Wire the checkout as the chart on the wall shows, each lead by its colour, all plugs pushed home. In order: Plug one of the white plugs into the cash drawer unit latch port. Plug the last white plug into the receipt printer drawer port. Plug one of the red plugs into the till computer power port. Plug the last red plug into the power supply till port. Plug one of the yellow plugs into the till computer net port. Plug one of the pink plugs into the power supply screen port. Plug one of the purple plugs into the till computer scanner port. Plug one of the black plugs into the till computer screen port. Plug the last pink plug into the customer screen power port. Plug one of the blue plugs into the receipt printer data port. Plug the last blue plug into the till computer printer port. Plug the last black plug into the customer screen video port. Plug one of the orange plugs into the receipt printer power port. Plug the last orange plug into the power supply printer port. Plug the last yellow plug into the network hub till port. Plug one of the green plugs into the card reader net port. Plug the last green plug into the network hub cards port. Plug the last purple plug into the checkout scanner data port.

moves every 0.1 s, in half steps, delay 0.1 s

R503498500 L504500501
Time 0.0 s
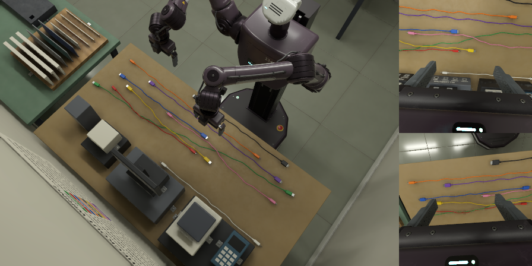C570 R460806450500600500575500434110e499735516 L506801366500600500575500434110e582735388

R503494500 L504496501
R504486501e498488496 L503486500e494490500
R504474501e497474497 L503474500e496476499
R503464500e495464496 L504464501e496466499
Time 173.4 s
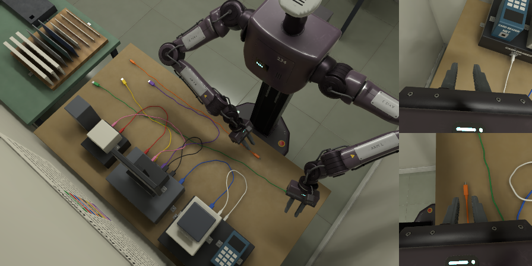C570 R556860362549576457434500425023e470789443 L583823281471576442410499544029e673742336

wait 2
R515520490501500502500e512508474
R530540474e527520455
R538546467
R534544472501500502500
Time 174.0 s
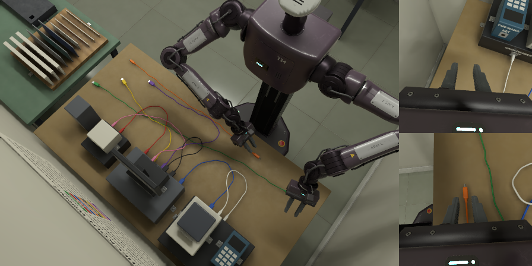C570 R560865358549576458434500425023e473792438 L583823281471576442410499544029e673742336

R521536487
R504524499
R498514504
R498508504
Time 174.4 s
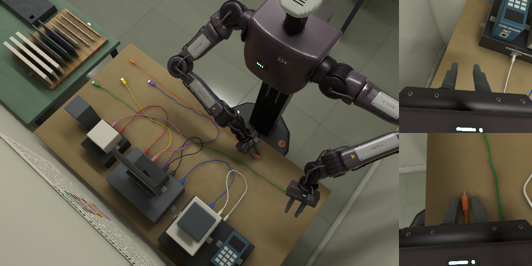C570 R565873354548577458434501425023e478796433 L583823281471576442410499544029e673742336

R500504503
hold
R501500502500500500477
hold
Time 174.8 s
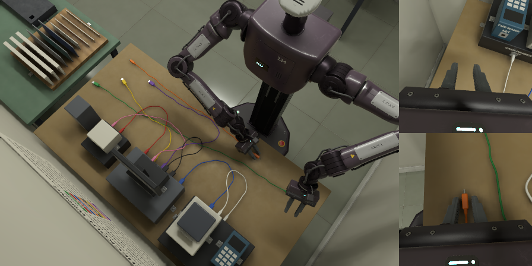C570 R564874354548577458434500425023e478796433 L583823281471576442410499544029e673742336

hold
hold
hold
hold
hold
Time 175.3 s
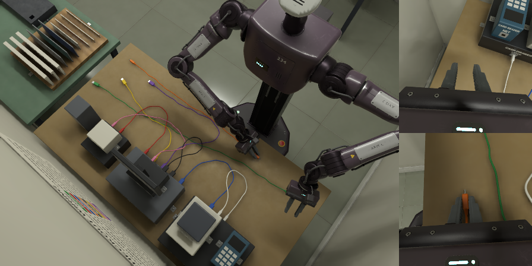C570 R564874354548577458434500425011e478796433 L583823281471576442410499544029e673742336

hold
hold
R485478489500506500500
R469454471500514500500
R455432455500522500500
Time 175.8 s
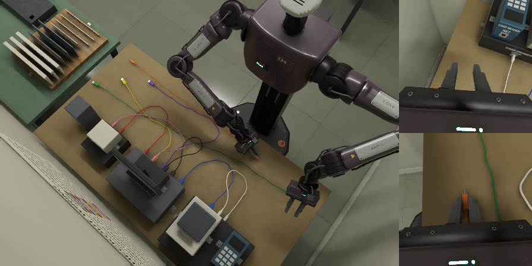C570 R562871352547577456431500427011e478796433 L583823281471576442410499544029e673742336

R445424447498530501500
R438434445498540501500
R436450445499548498500
R438466451499552498500
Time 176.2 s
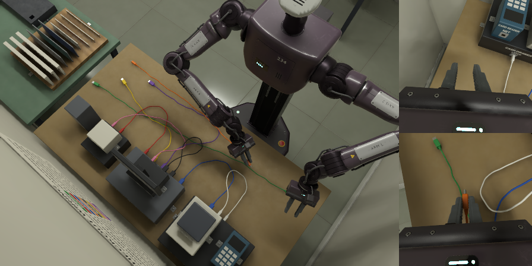C570 R550857340534577446415500447011e474791433 L583823281471576442410499544029e673742336

R442478458498554501500
R443484462498554501500
R443486462500554500500
R444486464500554500500
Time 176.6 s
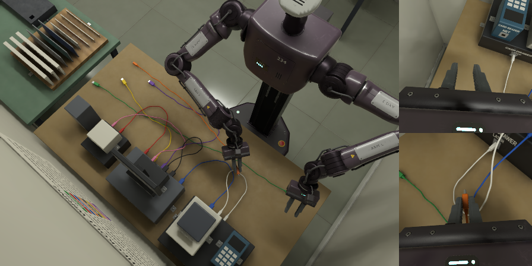C570 R536852330509577436401500486011e476792432 L583823281471576442410499544029e673742336

R443486468501554502500
R443486468500552503500
R443486465498552501500
R443486465500554500500
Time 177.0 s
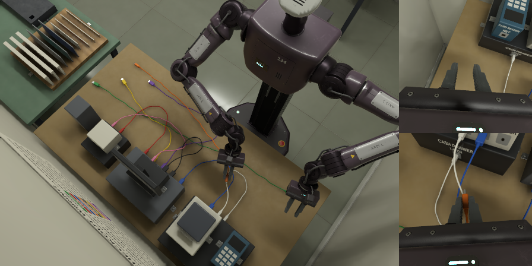C570 R524849321483577438404500527011e482796426 L583823281471576442410499544029e673742336

R439486463500552500500
R432492453500546500500
R429496443498538501500
R444500451498522501500
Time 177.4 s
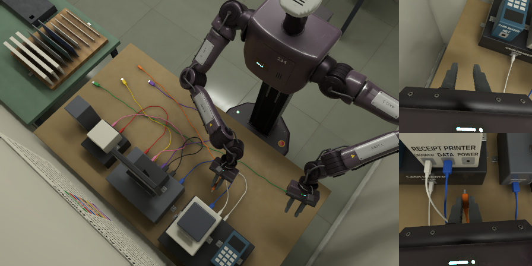C570 R509847310461577449420500561011e491798418 L583823281471576442410499544029e673742336

R463502466
R481500485
hold
hold
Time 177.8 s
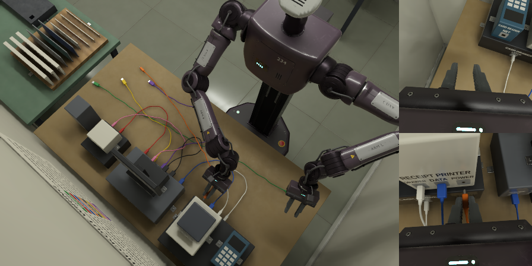C570 R502848304458577451424500565011e493794411 L583823281471576442410499544029e673742336

hold
R500498500
R497498497
R496496495
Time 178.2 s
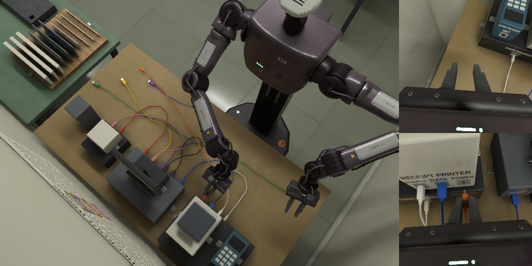C570 R502848303458577451424500565011e493794411 L583823281471576442410499544029e673742336

R496496495
R495496494
R493496495
R493496495
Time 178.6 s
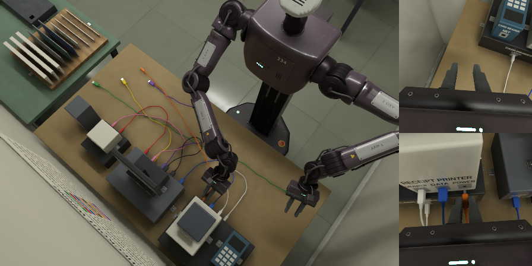C570 R501848301458577451424500565011e494793410 L583823281471576442410499544029e673742336

R493498495
R493498495
R493498495
R492496494
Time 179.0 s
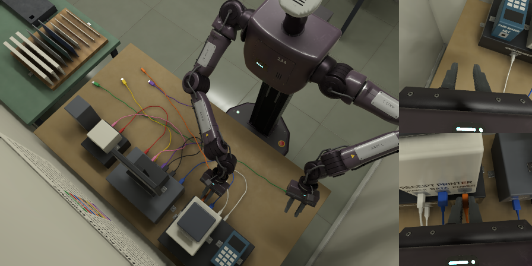C570 R500848300458577452424500565011e494792409 L583823281471576442410499544029e673742336

R491496492
R488496489
R487496488
R485496486
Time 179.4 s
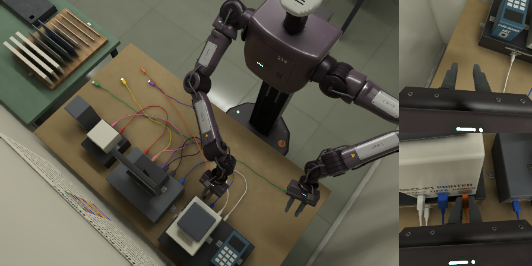C570 R499848299459577452424499565011e495791408 L584823281471576442410499544029e673742336

R485498486
R484496485
R498500501500500500500
R497498500497500500500
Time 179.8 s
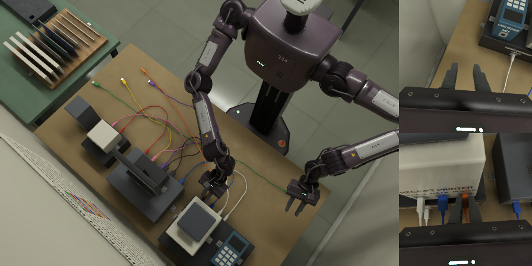C570 R499848299459578453424499565011e496791407 L584822282471576442410499544029e673743336

hold
R497498500
R499498498498500501500
hold
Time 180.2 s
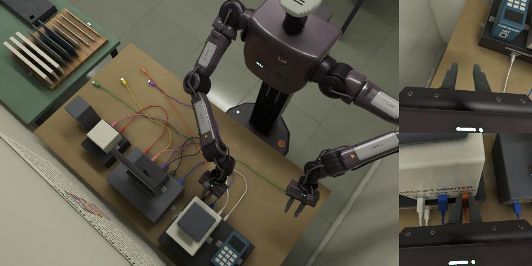C570 R499848299459577452424500565011e495791408 L583823281471576442410499544029e673742336

R500498503500500500500
hold
hold
hold
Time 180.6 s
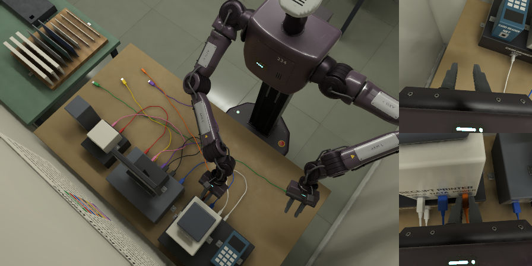C570 R499848299458577452424499565011e495791408 L583823281471576442410499544029e673742336

hold
R500498503500500500512
hold
hold
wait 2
